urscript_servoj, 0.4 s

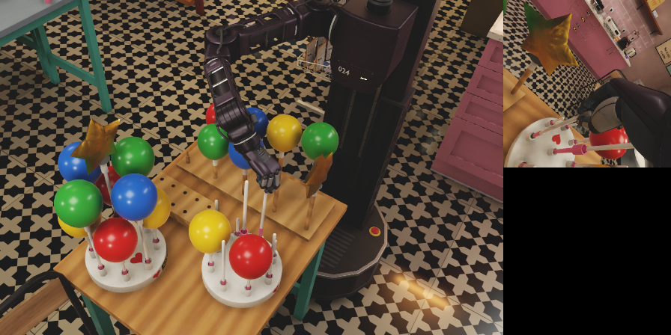R joints 89 31 -92 79 117 -54 -54, 557 -14 275, 13 8 -99, 0 100 8, 1, tips 13 31 104, 20 45 105, 5 46 105, -8 34 51, -18 34 46. Torso joints 692. Base. Camera 1254 356 1204, -58 -35 -74, -55 83 4
servoj([1.5532, 0.5435, -1.6037, 1.3748, 2.0472, -0.9371, -0.9495])
rq_move(251)
set_thumb([0.013, 0.031, 0.104])
set_index([0.020, 0.045, 0.105])
set_middle([0.005, 0.046, 0.105])
set_ring([-0.008, 0.034, 0.051])
set_little([-0.018, 0.034, 0.046])
set_torso([0.692])
set_base([0.000, 0.000, 0.0000])

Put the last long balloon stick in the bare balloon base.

servoj([1.5474, 0.5426, -1.6263, 1.3735, 2.0566, -0.9140, -0.9647])
rq_move(255)
set_thumb([0.013, 0.034, 0.103])
set_index([0.020, 0.044, 0.104])
set_middle([0.005, 0.044, 0.105])
set_little([-0.018, 0.034, 0.047])
